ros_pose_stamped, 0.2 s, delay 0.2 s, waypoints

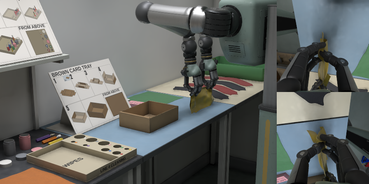R 393 -140 99, -12 -3 -99, -98 -17 12, 0, tips 0 -4 143, 23 1 144, 0 12 148, -23 2 144. L 361 28 99, -12 -1 -99, 98 17 -12, 0, tips 0 0 141, 23 -1 144, 0 -15 149, -23 -3 145. Base. Camera -1010 1658 646, 71 -65 -25, -68 -74 -1
right_pose: {position: {x: 0.3933, y: -0.1403, z: 0.0991}, orientation: {x: 0.762, y: -0.644, z: -0.038, w: 0.049}}
right_gripper: {position: 0.0000}
right_thumb: {thumb_x: 0.0000, thumb_y: -0.0045, thumb_z: 0.1433}
right_index: {index_x: 0.0230, index_y: 0.0009, index_z: 0.1439}
right_middle: {middle_x: 0.0000, middle_y: 0.0124, middle_z: 0.1482}
right_ring: {ring_x: -0.0230, ring_y: 0.0021, ring_z: 0.1442}
left_pose: {position: {x: 0.3607, y: 0.0285, z: 0.0991}, orientation: {x: -0.644, y: -0.762, z: 0.045, w: 0.043}}
left_gripper: {position: 0.0000}
left_thumb: {thumb_x: 0.0000, thumb_y: -0.0003, thumb_z: 0.1410}
left_index: {index_x: 0.0230, index_y: -0.0013, index_z: 0.1438}
left_middle: {middle_x: 0.0000, middle_y: -0.0152, middle_z: 0.1487}
left_ring: {ring_x: -0.0230, ring_y: -0.0030, ring_z: 0.1446}
base: {forward: 0.0000, left: 0.0000, turn_left: 0.000}

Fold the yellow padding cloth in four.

right_pose: {position: {x: 0.4139, y: -0.1367, z: 0.0854}, orientation: {x: 0.761, y: -0.642, z: -0.062, w: 0.075}}
right_thumb: {thumb_x: 0.0000, thumb_y: 0.0043, thumb_z: 0.1391}
right_index: {index_x: 0.0230, index_y: 0.0010, index_z: 0.1438}
right_middle: {middle_x: 0.0000, middle_y: -0.0007, middle_z: 0.1435}
right_ring: {ring_x: -0.0230, ring_y: 0.0012, ring_z: 0.1432}
left_pose: {position: {x: 0.3809, y: 0.0322, z: 0.0852}, orientation: {x: -0.642, y: -0.760, z: 0.074, w: 0.070}}
left_thumb: {thumb_x: 0.0000, thumb_y: -0.0041, thumb_z: 0.1395}
left_index: {index_x: 0.0230, index_y: -0.0003, index_z: 0.1434}
left_middle: {middle_x: 0.0000, middle_y: 0.0007, middle_z: 0.1426}
left_ring: {ring_x: -0.0230, ring_y: -0.0007, ring_z: 0.1432}
base: {forward: -0.0005, left: 0.0005, turn_left: 0.000}
